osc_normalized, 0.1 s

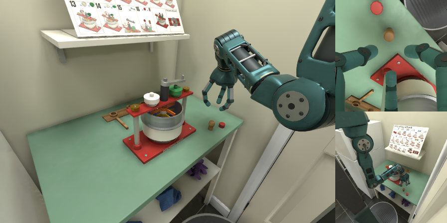R 341 -127 937, 1 0 -100, -39 92 0, 45, tips 0 -31 153, 27 15 152, -27 15 153. Base. Camera 1 360 1237, 68 -50 -53, -55 -83 6

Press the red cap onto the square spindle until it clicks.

[-0.018, -0.093, -0.085, 0.007, 0.002, -0.085, 0.39, 0.000, 0.000, 0.000, 0.000, 0.000, 0.000, 0.000, 0.000, 0.000, 0.000, 0.000, 0.000]
